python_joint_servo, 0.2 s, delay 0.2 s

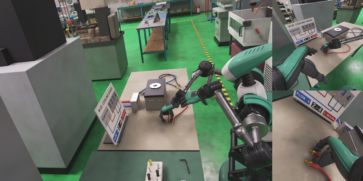R joints 121 7 -104 86 69 -67 84, 579 116 15, -1 7 -100, 100 7 0, 28, tips 15 26 124, 24 68 125, 6 68 125, -10 40 66, -21 39 60. L joints 136 96 -70 128 118 -83 50, 370 250 263, -2 -51 -86, -100 4 0, 96, tips 15 12 123, 21 -106 124, 4 -106 125, -13 -107 122, -28 -104 102. Torso joints 140. Base. Camera 208 1247 880, 40 -80 -45, -91 -38 -14
right.servo_j([2.103, 0.118, -1.823, 1.504, 1.209, -1.170, 1.474])
right.gripper.move(0.028)
right.move_thumb(0.015, 0.026, 0.124)
right.move_index(0.024, 0.068, 0.125)
right.move_middle(0.006, 0.068, 0.125)
right.move_ring(-0.010, 0.040, 0.066)
right.move_little(-0.021, 0.039, 0.060)
left.servo_j([2.365, 1.679, -1.219, 2.233, 2.064, -1.454, 0.873])
left.gripper.move(0.096)
left.move_thumb(0.015, 0.012, 0.123)
left.move_index(0.021, -0.106, 0.124)
left.move_middle(0.004, -0.106, 0.125)
left.move_ring(-0.013, -0.107, 0.122)
left.move_little(-0.028, -0.104, 0.102)
torso.move(0.140)
base.move(0.000, 0.000, 0.000)

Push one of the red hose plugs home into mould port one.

right.servo_j([2.103, 0.116, -1.823, 1.500, 1.212, -1.171, 1.467])
right.gripper.move(0.019)
right.move_thumb(0.015, 0.031, 0.124)
right.move_index(0.024, 0.063, 0.125)
right.move_middle(0.006, 0.064, 0.125)
